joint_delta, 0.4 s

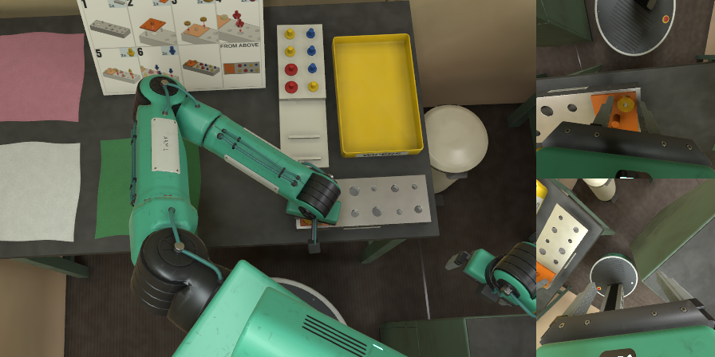R joints 76 56 -78 136 -94 96 -101, 398 -215 1094, 0 0 -100, 0 -100 0, 110. L joints 56 42 -89 131 57 -90 -70, 354 136 922, -1 0 -100, -37 93 1, 43. Torso joints 758. Base. Camera 88 72 2221, 21 15 -97, 57 -82 0

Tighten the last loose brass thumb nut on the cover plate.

L452499552501486471780500 B500500500
